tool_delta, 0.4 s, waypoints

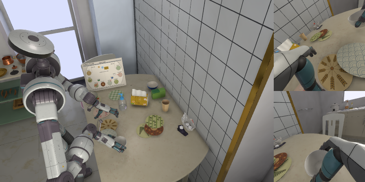R -193 1345 1009, 52 76 38, 60 -1 -80, 108, tips 21 -6 153, 30 122 155, 6 121 154. L -324 1377 1310, -1 100 0, -100 0 -8, 119, tips 22 37 137, 30 -152 138, 6 -153 139. Base. Camera 1441, -3 64 77, 100 4 0

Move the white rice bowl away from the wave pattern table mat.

R448610455473500532486t501519503i500489502m500493500 L500501501500500500500t500500501i500501500m500500500 B500500500
